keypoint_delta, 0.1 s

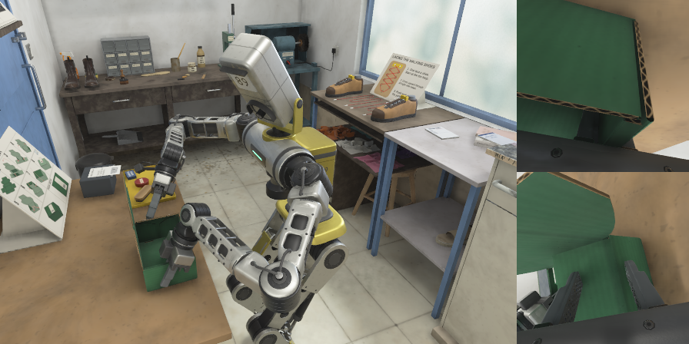R -338 633 903, -25 66 -71, -29 64 71, 53. L -261 708 710, -45 87 -19, 38 0 -92, 9. Base. Camera 1563, -1 48 88, 100 1 0

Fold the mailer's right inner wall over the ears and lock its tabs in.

R507498482492535524489509530 L501502501496499504499499496 B500500500
